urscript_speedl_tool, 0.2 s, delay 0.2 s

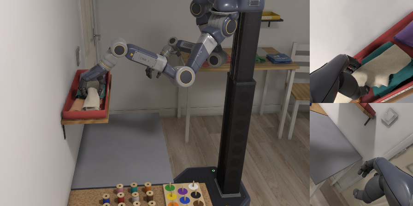R -3 739 1866, -18 98 -10, -85 -20 -49, 39, tips 15 20 124, 24 74 125, 6 74 125, -10 41 66, -22 39 59. L -263 577 1258, -3 100 0, 100 3 9, 37, tips 16 -21 125, 21 -74 126, 4 -72 125, -12 -71 122, -27 -72 110. Base. Camera 942, 0 44 90, 100 0 0

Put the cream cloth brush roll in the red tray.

speedl(in_tool([0.000, 0.000, 0.000, 0.00, 0.00, 0.00]), a=5) # right
rq_move(150) # right
set_thumb([0.000, 0.000, 0.000]) # right
set_index([0.000, 0.000, 0.000]) # right
set_middle([0.000, 0.000, 0.000]) # right
set_ring([0.000, 0.000, 0.000]) # right
set_little([0.000, 0.000, 0.000]) # right
speedl(in_tool([0.000, 0.000, 0.000, 0.00, 0.00, 0.00]), a=5) # left
rq_move(121) # left
set_thumb([0.001, 0.000, 0.000]) # left
set_index([0.000, 0.000, -0.001]) # left
set_middle([0.000, 0.000, 0.000]) # left
set_ring([0.000, 0.000, 0.000]) # left
set_little([0.000, 0.000, 0.000]) # left
set_base([0.000, 0.000, 0.00])
